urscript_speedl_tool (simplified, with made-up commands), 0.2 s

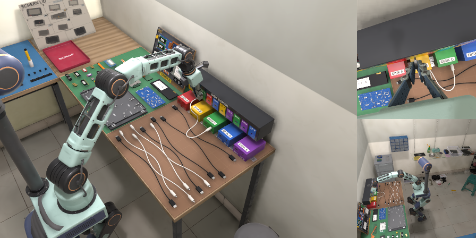R 86 952 1168, 27 94 20, 60 0 -80, 10. Base. Camera 1082, -1 69 72, 100 1 0

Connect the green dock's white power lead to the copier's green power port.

speedl(in_tool([0.042, -0.002, 0.013, 0.00, 0.00, 0.00]), a=5)
rq_move(254)
set_base([-0.002, 0.000, 0.00])
